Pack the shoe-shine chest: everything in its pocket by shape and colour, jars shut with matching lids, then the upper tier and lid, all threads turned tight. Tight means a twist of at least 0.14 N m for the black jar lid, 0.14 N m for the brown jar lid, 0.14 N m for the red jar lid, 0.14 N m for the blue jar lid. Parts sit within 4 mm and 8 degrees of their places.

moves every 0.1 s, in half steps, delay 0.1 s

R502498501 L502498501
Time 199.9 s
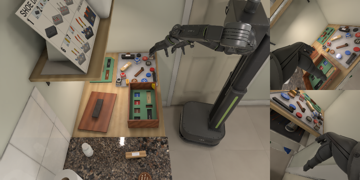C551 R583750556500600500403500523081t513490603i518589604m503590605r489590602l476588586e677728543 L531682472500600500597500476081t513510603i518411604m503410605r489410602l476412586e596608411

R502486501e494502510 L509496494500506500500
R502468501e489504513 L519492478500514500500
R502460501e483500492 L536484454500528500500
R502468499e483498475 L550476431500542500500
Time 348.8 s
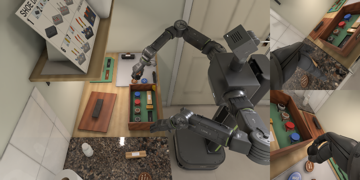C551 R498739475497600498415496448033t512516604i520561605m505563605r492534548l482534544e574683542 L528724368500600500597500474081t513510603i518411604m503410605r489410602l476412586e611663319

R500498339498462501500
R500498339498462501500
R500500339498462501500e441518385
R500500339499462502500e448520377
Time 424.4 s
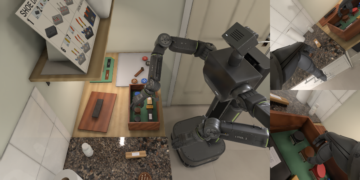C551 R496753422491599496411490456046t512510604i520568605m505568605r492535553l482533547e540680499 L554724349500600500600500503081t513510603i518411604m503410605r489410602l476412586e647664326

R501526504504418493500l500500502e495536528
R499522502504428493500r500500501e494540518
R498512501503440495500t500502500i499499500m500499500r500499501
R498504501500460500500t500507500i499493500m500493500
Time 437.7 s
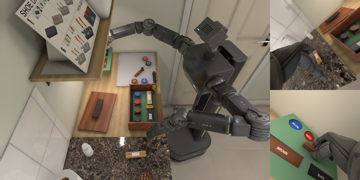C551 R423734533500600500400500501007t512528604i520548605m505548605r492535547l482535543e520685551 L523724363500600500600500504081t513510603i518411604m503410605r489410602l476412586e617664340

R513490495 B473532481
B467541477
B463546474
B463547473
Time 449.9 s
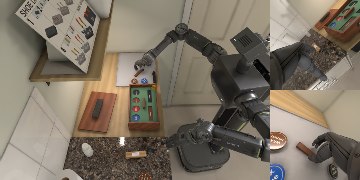C551 R499761518500600500422500563030t512518605i520561605m506561605r491534555l481534549e579690543 L547724348500600500599500489081t513510603i518411604m503410605r489410602l476412586e636664312

hold
R502512501
R502524501
R502532501e493520496
R502530501t500503500i499497500m500497500l501499501e496526499
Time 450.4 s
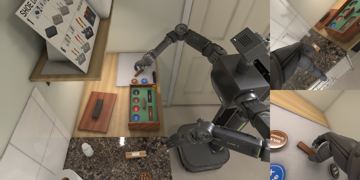C551 R500763519500600500422500562030t512518605i520561605m506561605r491534555l481534549e578691542 L547724348500600500599500489081t513510603i518411604m503410605r489410602l476412586e636664312

R502522501t500505500i499491500m500492500e495518497
R502514501t500505500i500492500m500495500e495512497
Rt500505500m500495500
Rt500500499
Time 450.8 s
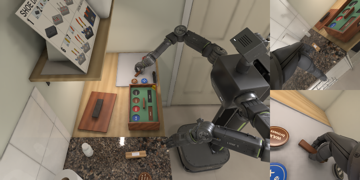C551 R499767519500600500422500563020t512522605i520554606m506555605r491534555l482533550e578694542 L547724348500600500599500489081t513510603i518411604m503410605r489410602l476412586e636664312

Rt501505498i499497499m499498499l500500499
R504496499t501510497i499495498m499496498r500500498l500500498
R504476491t501514497i499494498m499495498l501500498
R506452476498496501500r500500497l501500498
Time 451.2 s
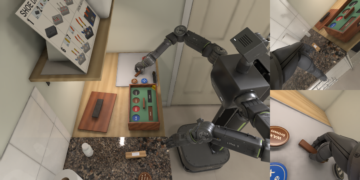C551 R500767519500600500422500563018t513523604i520553605m505554605r491534554l482533549e578694542 L547724348500600500599500489081t513510603i518411604m503410605r489410602l476412586e636664312

R512430443499490502500i499494498m500495498l501501498
R518418411499484504500i499493498m500494498r500500498
R524414384499480504500r500500498l500500498e485462481
R524414370498476507500r500500498l500500498e476460471
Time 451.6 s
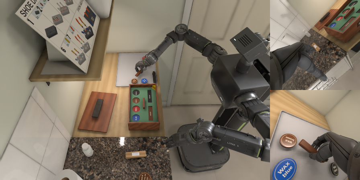C551 R501756509498600500418499558018t512524604i520554605m505554605r491534552l482534547e578692543 L547724348500600500599500489081t513510603i518411604m503410605r489410602l476412586e636664312

R526420363498476507500e469450459
R525428359498474507500r500500498l500500498e464444447
R526442363499474504500e462444442
R527456371499476504500e462442433
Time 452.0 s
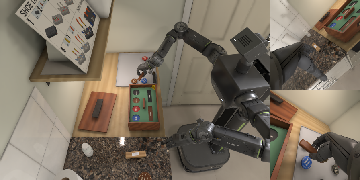C551 R505743486494600498411496546018t512523604i520553605m505554605r492533550l482533545e574684537 L547724348500600500599500489081t513510603i518411604m503410605r489410602l476412586e636664312

R522472393499480504500r500501498l500501499e468456440
R518482411499484504500e474466449
R518490411499484504500e471482445
R520494394498480507500e467476428
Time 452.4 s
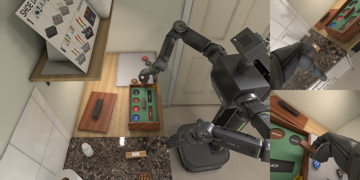C551 R508738467492600498407493535018t512523604i520553605m505554605r492534548l482534543e568676527 L547724348500600500599500489081t513510603i518411604m503410605r489410602l476412586e636663312

R525500372498476507500e463470406
R528504354500474508500e460476393
R531508347500472508500e462488384
R530512344500472508500e463502381
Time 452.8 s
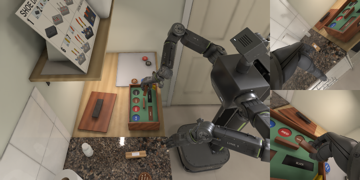C551 R511738446488599496403489523018t512523604i520553605m505554605r492534548l482534543e562671513 L547724348500600500599500489081t513510603i518411604m503410605r489410602l476412586e636663312

R530514345500472508500e469510382
R528516354500474508500e476516384
R524520378500478506500e485518401
R520524408500482506500
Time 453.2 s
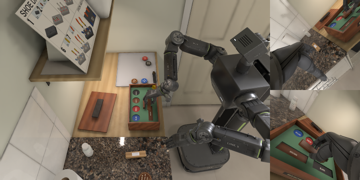C551 R515741420484599495401485507017t512523604i520553605m505554605r492534548l482534543e557672493 L547724348500600500599500489081t513510603i518411604m503410605r489410602l476412586e636663312

R511532448
R507538478
R503530497498498501500
hold
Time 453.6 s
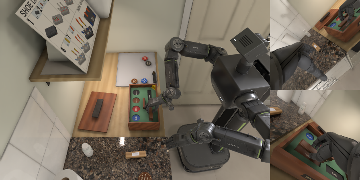C551 R517746410483598494401483501017t512523604i520553605m505554605r492534548l482534543e555675482 L547724348500600500599500489081t513510603i518411604m503410605r489410602l476412586e636663312

hold
hold
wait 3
R500498506
hold
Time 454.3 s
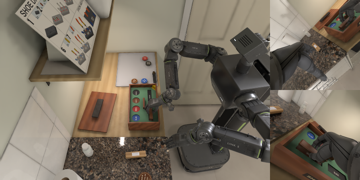C551 R517748410483598494401483501017t512523604i520553605m505554605r492534548l482534543e554677482 L547724348500600500599500489081t513510603i518411604m503410605r489410602l476412586e636663312

hold
hold
hold
R502506499502504501500
R504514499504506501500
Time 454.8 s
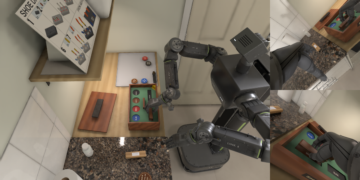C551 R517748411483598494401483501017t512523604i520553605m505554605r492534548l482534543e554677483 L547724348500600500599500489081t513510603i518411604m503410605r489410602l476412586e636663312

R507514502
R510508506
R510504508499502498500
R508502506500500494500
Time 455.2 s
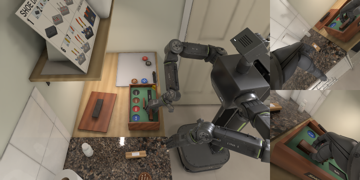C551 R518750411483598496402483503017t512523604i520553605m505554605r492534548l482534543e554678481 L547724348500600500599500489081t513510603i518411604m503410605r489410602l476412586e636664312

R501504504500500484500
R494504502500498475500
R492506500502500475500e499506502
R494506500503500479500e499504496
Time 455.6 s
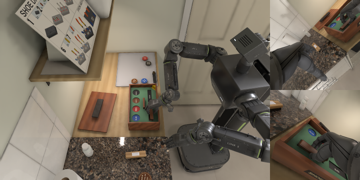C551 R518751411490599496401490503017t512523604i520553605m505554605r492534548l482534543e554679482 L547724348500600500599500489081t513510603i518411604m503410605r489410602l476412586e636663312

hold
R498504501
hold
hold
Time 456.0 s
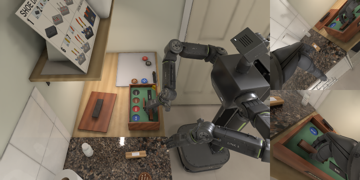C551 R517751411500600497400500503018t511523604i520553605m505554605r492534548l482534543e554679481 L547724348500600500599500489081t513510603i518411604m503410605r489410602l476412586e636663312

hold
R503502503t502507499i499497500m500497499r500501500
Rt500501500i500500501m500499500r500500499
Rt500499500i500501500m500501500r500499500
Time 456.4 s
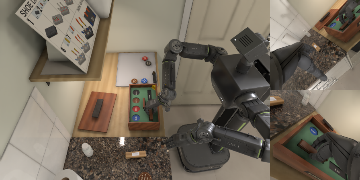C551 R517751411500600497400500503018t512523604i520553605m505554605r492535548l482534543e554679481 L547724348500600500599500489081t513510603i518411604m503410605r489410602l476412586e636663312

R503498503t500498500i500502500m500502500r500499500
R503478505t500497500i500503500m500503500
R499456513t500501500i500499500m500499500
R490438540500498500500t500496500i500504500m500505500
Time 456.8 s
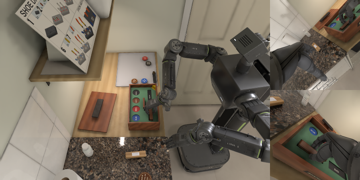C551 R517750411500600498400500503023t511521604i520556606m505557605r492534548l482534543e554679482 L547724348500600500599500489081t513510603i518411604m503410605r489410602l476412586e636663312

R478436574t501491500i500510500m500510500r500500503l500499503e514464571
R466454610502498499500t501485500i500517500m500516500r500499503e517472597
R458474633t501486500i500516500m500515500r500500506l501498503e521486612
R453490646502498499500m500509500r500500504l501499504e525500620
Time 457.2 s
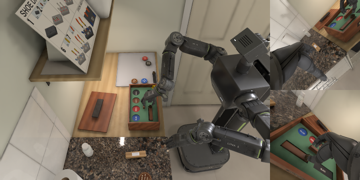C551 R513741424500600498400500502044t512511605i520567606m505568606r492533550l482533546e556673492 L547724348500600500599500489081t513510603i518411604m503410605r489410602l476412586e636664312

R452496651502496499500e531508620
R453500653r500500502e536512615
R452500651502496501500e540516607
R452506651l500500501e542522597
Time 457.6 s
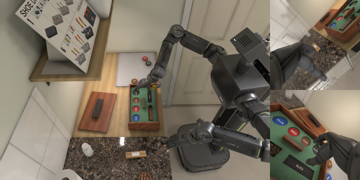C551 R505740448500600499400500500057t513504605i520574606m505574606r492533554l482532549e561674512 L547724348500600500599500489081t513510603i518411604m503410605r489410602l476412586e636664312

R452514651r500501501e540528585
R453530646502498499500
R456548640e532556566
R459566630502498501500
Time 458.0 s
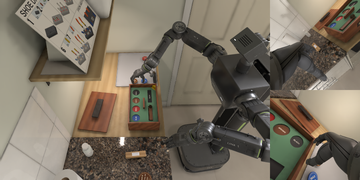C551 R497743473500600499400500498058t513504604i520575606m505574606r492534555l482532550e568678528 L547724348500600500599500489081t513510603i518411604m503410605r489410602l476412586e636664312

R463580619502498501500
R474580591
R483568560
R493544531
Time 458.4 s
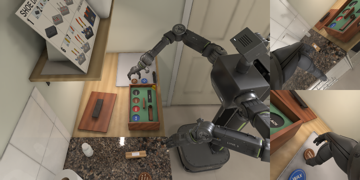C551 R491756492500600500400500497058t513504605i520575606m505574606r492534555l482532550e572687536 L547724348500600500599500489081t513510603i518411604m503410605r489410602l476412586e636664312

hold
R501506504
hold
hold
hold
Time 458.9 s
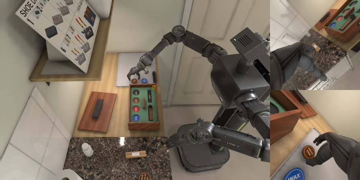C551 R490760494500600500400500497058t513504604i520575606m505574606r492534555l482532550e572690536 L547724348500600500599500489081t513510603i518411604m503410605r489410602l476412586e636664312

hold
R501498498
R503498497
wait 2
R502498499
hold
